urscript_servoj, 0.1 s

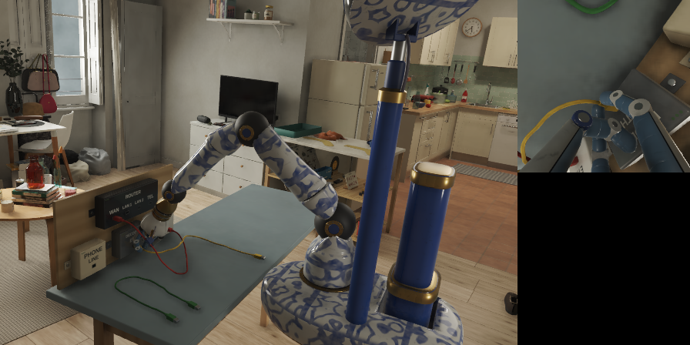R joints -13 42 -6 98 -4 11 13, 663 76 56, 49 0 -87, 87 1 49, 17, tips 0 28 100, 10 -3 146, -10 -3 146. Torso joints 512. Base. Camera -214 1099 710, 41 -87 -27, -89 -44 8
servoj([-0.2323, 0.7321, -0.1032, 1.7135, -0.0699, 0.1985, 0.2308])
rq_move(225)
set_thumb([0.000, 0.028, 0.100])
set_index([0.010, -0.003, 0.146])
set_middle([-0.010, -0.003, 0.146])
set_torso([0.512])
set_base([0.000, 0.000, 0.0000])

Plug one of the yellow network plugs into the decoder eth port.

servoj([-0.2193, 0.7669, -0.0944, 1.6426, -0.0690, 0.2202, 0.2249])
rq_move(224)
set_index([0.006, 0.011, 0.147])
set_middle([-0.002, 0.009, 0.146])
